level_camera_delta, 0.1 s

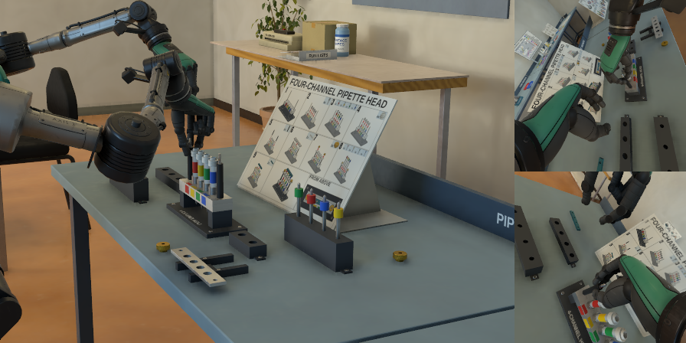R -146 407 1826, 3 100 2, 48 -3 87, 7, tips 15 34 124, 24 55 125, 7 58 125, -10 41 63, -21 40 56. L -188 327 1957, 0 100 0, -82 0 57, 33, tips 15 -23 125, 23 -71 125, 6 -71 126, -10 -40 66, -21 -39 60. Base. Camera 548, 0 24 97, 100 0 0

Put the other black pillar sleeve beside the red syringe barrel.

R500500500500500500493t500503499i500499500m500499499r500500501l500500500 L500500500500500500501t500500500m500500500r500500500l500500500 B500500500
